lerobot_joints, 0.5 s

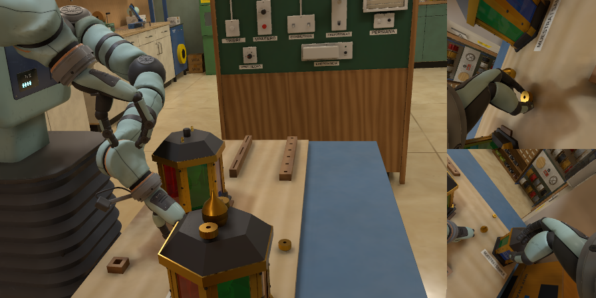R joints 116 100 -111 131 -121 57 -143, 432 -297 289, 0 0 -100, 99 16 0, 28, tips 13 19 104, 18 59 105, 3 59 105. L joints 80 -7 -94 62 60 -83 104, 441 -171 25, 7 20 -98, -94 34 0, 11, tips 13 -22 104, 13 -54 105, 5 -37 58. Torso joints 289. Base. Camera 720 -859 491, -23 91 -35, 97 21 -8
{"right_j1.pos": 115.9, "right_j2.pos": 99.7, "right_j3.pos": -111.5, "right_j4.pos": 130.5, "right_j5.pos": -121.0, "right_j6.pos": 56.8, "right_j7.pos": -142.6, "right_grip.pos": 34, "right_thumb_x.pos": 12.8, "right_thumb_y.pos": 19.3, "right_thumb_z.pos": 104.4, "right_index_x.pos": 17.6, "right_index_y.pos": 59.4, "right_index_z.pos": 104.9, "right_middle_x.pos": 3.2, "right_middle_y.pos": 59.4, "right_middle_z.pos": 104.9, "left_j1.pos": 80.0, "left_j2.pos": -7.4, "left_j3.pos": -93.6, "left_j4.pos": 61.7, "left_j5.pos": 60.3, "left_j6.pos": -82.8, "left_j7.pos": 103.6, "left_grip.pos": 14, "left_thumb_x.pos": 12.8, "left_thumb_y.pos": -21.6, "left_thumb_z.pos": 104.3, "left_index_x.pos": 12.6, "left_index_y.pos": -54.0, "left_index_z.pos": 105.2, "left_middle_x.pos": 5.3, "left_middle_y.pos": -36.7, "left_middle_z.pos": 58.1, "t1.pos": 289.0, "forward.pos": 0.0, "left.pos": 0.0, "turn_left.pos": 0.0}

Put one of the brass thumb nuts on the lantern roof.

{"right_j1.pos": 115.9, "right_j2.pos": 99.7, "right_j3.pos": -111.5, "right_j4.pos": 130.5, "right_j5.pos": -121.0, "right_j6.pos": 56.8, "right_j7.pos": -142.6, "right_grip.pos": 34, "right_thumb_x.pos": 12.8, "right_thumb_y.pos": 19.4, "right_thumb_z.pos": 104.4, "right_index_x.pos": 18.4, "right_index_y.pos": 59.5, "right_index_z.pos": 104.9, "right_middle_x.pos": 3.2, "right_middle_y.pos": 59.7, "right_middle_z.pos": 105.0, "left_j1.pos": 82.8, "left_j2.pos": -4.7, "left_j3.pos": -90.2, "left_j4.pos": 67.4, "left_j5.pos": 63.8, "left_j6.pos": -88.2, "left_j7.pos": 104.8, "left_grip.pos": 0, "left_thumb_x.pos": 13.1, "left_thumb_y.pos": -30.1, "left_thumb_z.pos": 102.5, "left_index_x.pos": 13.7, "left_index_y.pos": -46.6, "left_index_z.pos": 103.0, "left_middle_x.pos": 5.3, "left_middle_y.pos": -36.7, "left_middle_z.pos": 55.6, "t1.pos": 289.1, "forward.pos": -0.1, "left.pos": 0.0, "turn_left.pos": 0.0}
